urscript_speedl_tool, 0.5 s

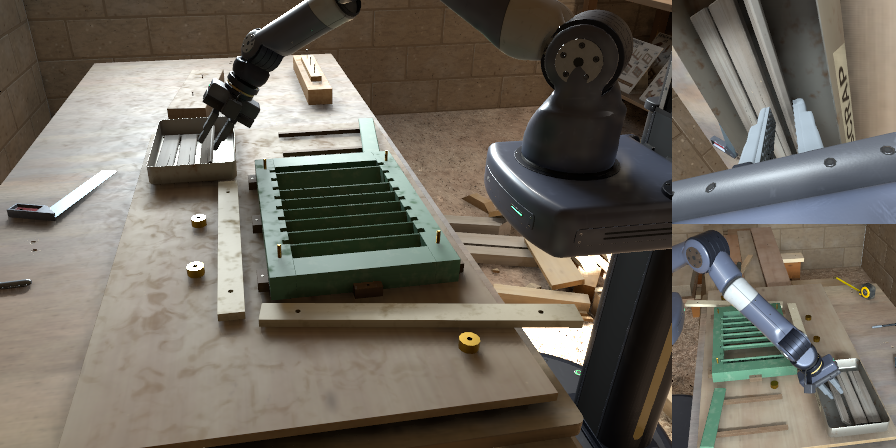R -272 456 1198, -55 83 -10, 82 56 13, 22. Base. Camera 520, 0 48 88, 100 0 0

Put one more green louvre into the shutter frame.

speedl(in_tool([0.001, -0.013, -0.074, -0.07, -0.01, -0.30]), a=5)
rq_move(126)
set_base([0.000, 0.000, 0.000])
